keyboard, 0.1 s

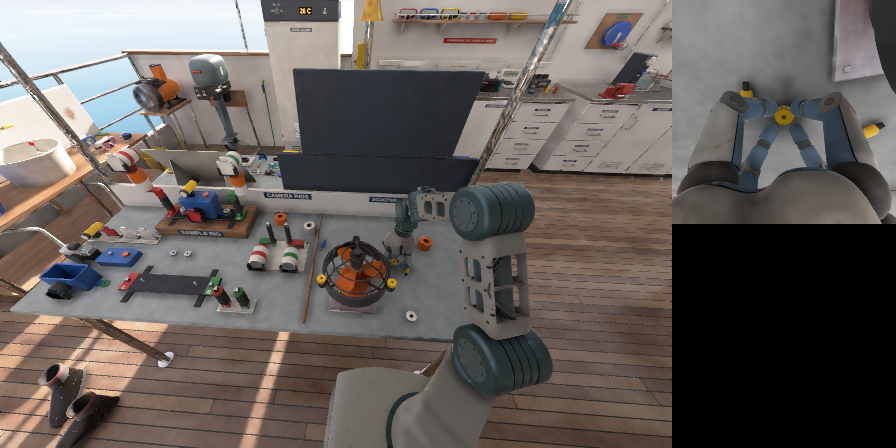R 225 708 513, 0 100 0, -53 0 85, 30, tips 0 -25 156, 24 0 156, 0 24 156, -25 0 157. Base. Head 9 45. Camera 737, 0 71 71, 100 0 0

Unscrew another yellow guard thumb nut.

> r5 z4 middle 0 1 0
